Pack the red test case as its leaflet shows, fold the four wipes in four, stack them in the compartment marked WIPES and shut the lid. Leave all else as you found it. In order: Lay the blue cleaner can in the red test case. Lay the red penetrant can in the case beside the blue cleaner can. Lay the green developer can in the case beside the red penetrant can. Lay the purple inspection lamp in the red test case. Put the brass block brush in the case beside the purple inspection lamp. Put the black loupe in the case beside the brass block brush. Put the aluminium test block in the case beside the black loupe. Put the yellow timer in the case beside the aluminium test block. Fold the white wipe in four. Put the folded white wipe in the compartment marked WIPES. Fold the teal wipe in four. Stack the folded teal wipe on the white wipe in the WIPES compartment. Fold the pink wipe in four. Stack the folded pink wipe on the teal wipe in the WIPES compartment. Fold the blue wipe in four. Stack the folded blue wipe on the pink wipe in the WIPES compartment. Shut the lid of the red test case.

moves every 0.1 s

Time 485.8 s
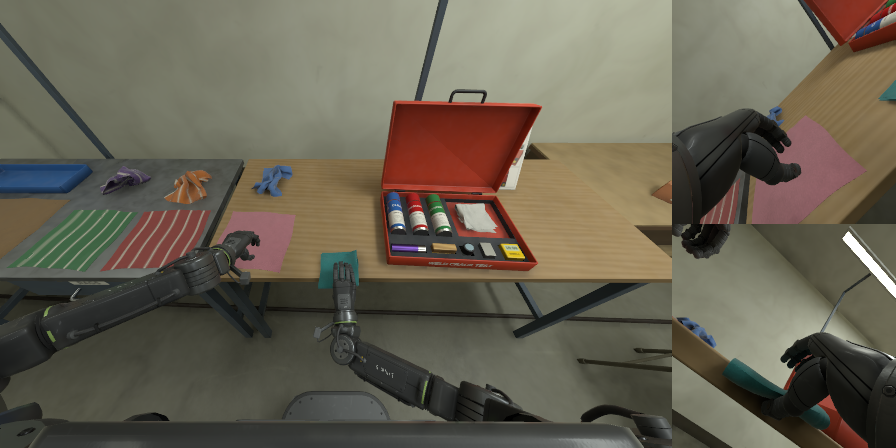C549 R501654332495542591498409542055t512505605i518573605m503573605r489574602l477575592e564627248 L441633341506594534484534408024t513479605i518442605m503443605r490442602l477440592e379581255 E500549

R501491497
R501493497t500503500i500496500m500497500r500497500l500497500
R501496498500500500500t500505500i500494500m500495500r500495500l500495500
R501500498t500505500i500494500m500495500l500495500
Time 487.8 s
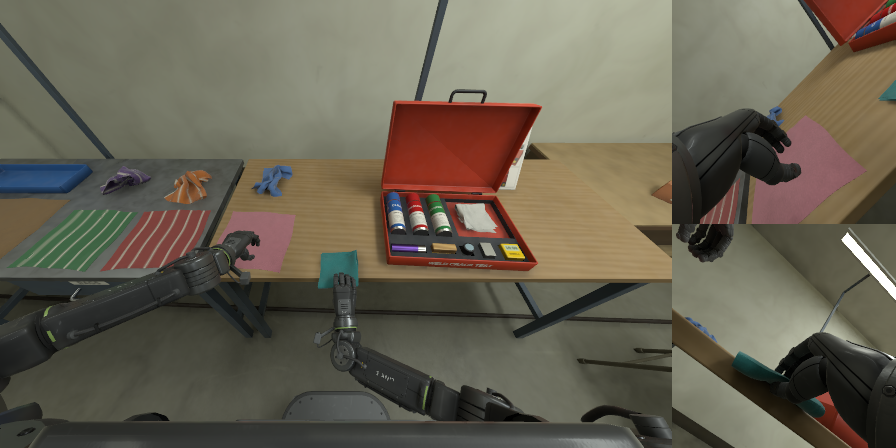C549 R501656329495542591498409542006t513529605i518549605m504546605r489543603l476546592e564627246 L441633341506594534484534408024t513479605i518442605m503443605r490442602l477440592e379581255 E500549

R501503497t500506500i500495500m500495500r501495499l500494500
R501503497t500506500i500495500m500494500l501495500
Rt500507499i500494499m500494499
Rt500505499i500493499
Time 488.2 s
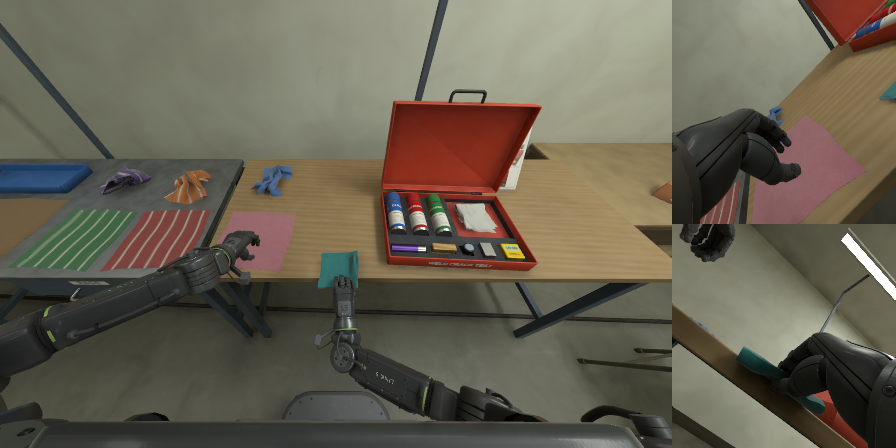C549 R501657329495542591498409542001t513530606i518545606m503543607r489540603l477540592e564627246 L441633341506594534484534408024t513479605i518442605m503443605r490442602l477440592e379581255 E500549

Rt500505498i500493498m500497497
Rm500497498
Rt500512497i499497499m501494498
Rt501517495i499495498m501493497
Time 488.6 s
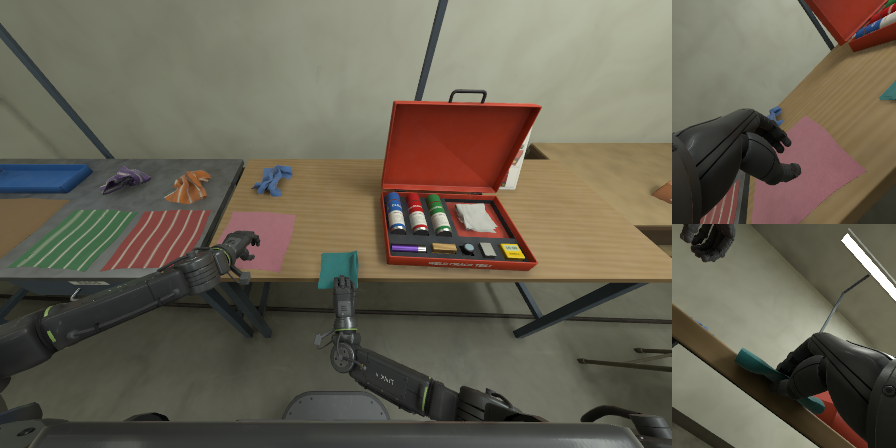C549 R501657329495542591498409542001t513529606i518543606m503543607r489540603l477540592e564627246 L441633341506594534484534408024t513479605i518442605m503443605r490442602l477440592e379581256 E500549

Rt501520494i499493497m501492497
hold
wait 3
R501499499
R501496499
